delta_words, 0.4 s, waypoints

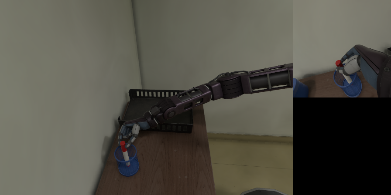R -125 525 430, -42 45 -79, -88 0 47, 6, tips 12 26 105, 13 52 106, 5 37 55, -8 35 50, -18 34 45. Camera 1464, -5 60 80, 100 8 0

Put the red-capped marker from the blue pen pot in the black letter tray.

R right 1 up 106 away 1 tipaway 0 close 6t500509498i501492498m500500500r500500500l500500500
